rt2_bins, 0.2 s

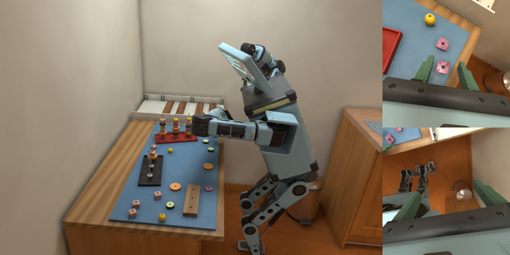R 157 -396 1195, 0 0 -100, 1 -100 0, 110. L 321 -163 944, 22 -67 -71, -95 -31 1, 50. Base. Camera 338 1461 1761, 8 -89 -45, -99 -10 2

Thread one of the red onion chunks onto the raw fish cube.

0 128 128 128 128 128 128 0 130 127 115 128 128 129 139 128 128 128
